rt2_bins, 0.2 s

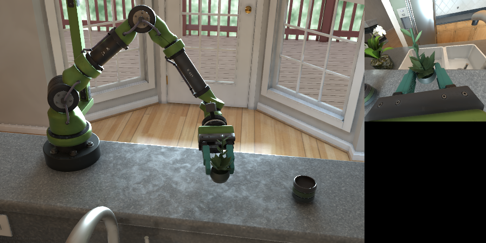R 464 -138 104, 19 -92 -34, -98 -20 0, 49. Camera 502 -977 706, -14 86 -49, 99 16 0

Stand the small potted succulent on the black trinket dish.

0 170 137 131 127 129 161 149
